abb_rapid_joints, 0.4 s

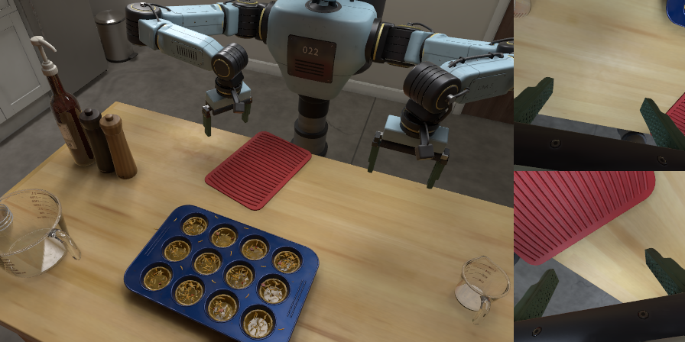R joints 103 40 -97 124 -78 94 -154, 335 -161 121, -6 -13 -99, 84 -55 3, 110. L joints 117 52 -103 93 107 -98 40, 462 311 221, 0 0 -100, 0 -100 0, 110. Torso joints 287. Camera 1110 265 795, -66 -28 -70, -39 92 -1
T_ROB_R: MoveAbsJ [103.1,40.3,-96.7,123.6,-78.4,93.9,-154.2], vmax, fine, tool0;
T_ROB_R: g_MoveTo 110.0;
T_ROB_L: MoveAbsJ [117.4,52.5,-103.3,92.9,106.9,-97.8,39.7], vmax, fine, tool0;
T_ROB_L: g_MoveTo 110.0;
Set_torso [286.9];

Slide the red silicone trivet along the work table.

T_ROB_R: MoveAbsJ [96.6,40.0,-100.7,132.2,-87.3,91.9,-163.4], vmax, fine, tool0;
